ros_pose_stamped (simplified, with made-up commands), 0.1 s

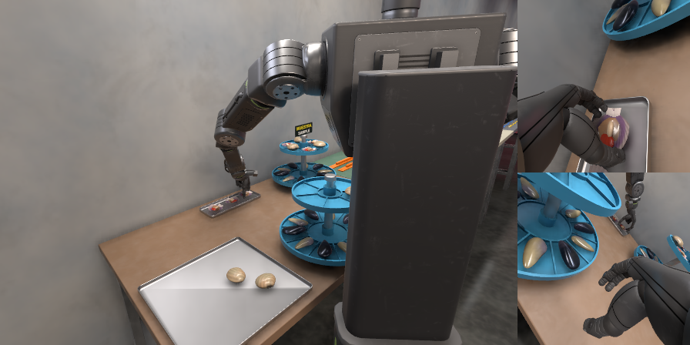R 352 -118 132, 0 0 -100, 43 90 0, 49, tips 13 9 104, 20 70 105, 5 70 105, -8 34 55, -18 33 50. L 601 392 27, 2 0 -100, -100 5 -2, 55, tips 12 -5 105, 20 -73 105, 5 -73 105, -8 -34 53, -18 -33 47. Base. Camera -565 217 566, 93 9 -35, 8 -100 -5
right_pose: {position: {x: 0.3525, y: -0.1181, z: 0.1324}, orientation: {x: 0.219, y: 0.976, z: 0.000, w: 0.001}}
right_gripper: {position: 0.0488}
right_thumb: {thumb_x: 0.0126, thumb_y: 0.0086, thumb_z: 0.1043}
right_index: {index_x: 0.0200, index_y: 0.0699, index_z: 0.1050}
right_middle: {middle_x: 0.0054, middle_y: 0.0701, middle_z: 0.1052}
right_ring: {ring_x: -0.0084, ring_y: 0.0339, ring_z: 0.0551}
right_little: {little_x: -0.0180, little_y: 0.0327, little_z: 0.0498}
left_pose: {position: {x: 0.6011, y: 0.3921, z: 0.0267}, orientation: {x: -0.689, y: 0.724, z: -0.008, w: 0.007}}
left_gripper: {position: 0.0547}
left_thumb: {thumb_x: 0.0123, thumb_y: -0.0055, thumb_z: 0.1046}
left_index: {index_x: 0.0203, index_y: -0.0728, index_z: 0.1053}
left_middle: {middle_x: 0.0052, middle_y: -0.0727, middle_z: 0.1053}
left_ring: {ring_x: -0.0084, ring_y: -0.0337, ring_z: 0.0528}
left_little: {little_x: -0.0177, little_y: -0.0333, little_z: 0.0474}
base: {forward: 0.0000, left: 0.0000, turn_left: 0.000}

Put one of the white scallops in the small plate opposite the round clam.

right_pose: {position: {x: 0.3523, y: -0.1179, z: 0.1325}, orientation: {x: 0.219, y: 0.976, z: 0.001, w: 0.001}}
right_gripper: {position: 0.0491}
right_thumb: {thumb_x: 0.0128, thumb_y: 0.0087, thumb_z: 0.1042}
right_index: {index_x: 0.0200, index_y: 0.0701, index_z: 0.1050}
right_middle: {middle_x: 0.0054, middle_y: 0.0703, middle_z: 0.1052}
right_ring: {ring_x: -0.0084, ring_y: 0.0338, ring_z: 0.0552}
right_little: {little_x: -0.0178, little_y: 0.0327, little_z: 0.0499}
left_pose: {position: {x: 0.5845, y: 0.3814, z: 0.0632}, orientation: {x: -0.617, y: 0.787, z: -0.009, w: 0.006}}
left_gripper: {position: 0.0394}
left_thumb: {thumb_x: 0.0123, thumb_y: -0.0094, thumb_z: 0.1046}
left_index: {index_x: 0.0201, index_y: -0.0707, index_z: 0.1054}
left_middle: {middle_x: 0.0052, middle_y: -0.0716, middle_z: 0.1052}
left_ring: {ring_x: -0.0084, ring_y: -0.0347, ring_z: 0.0513}
left_little: {little_x: -0.0172, little_y: -0.0336, little_z: 0.0471}
base: {forward: 0.0001, left: 0.0000, turn_left: 0.000}
